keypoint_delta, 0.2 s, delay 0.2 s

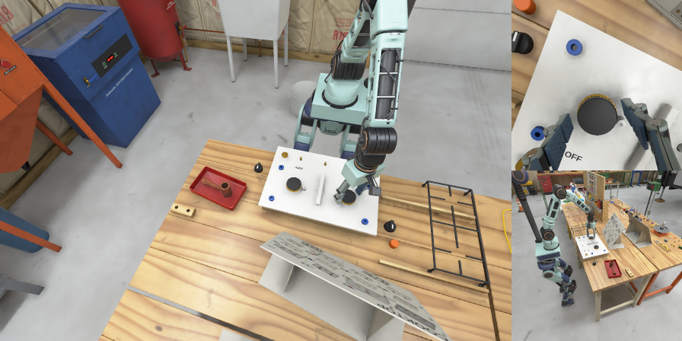R 270 762 407, 0 100 1, -92 0 -38, 72. Base. Camera 1717, -5 82 56, 100 6 0

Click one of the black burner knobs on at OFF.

R515462492465499479536499518 B500500500
